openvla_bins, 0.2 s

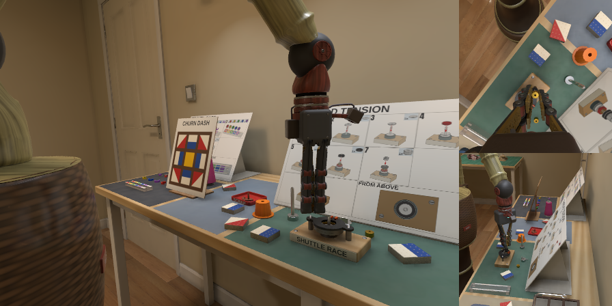R 162 96 526, 4 99 13, 4 -13 99, 13. Base. Camera 251, -5 -99 -13

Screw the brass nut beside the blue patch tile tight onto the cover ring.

128 129 128 128 128 128 0 128 128 128
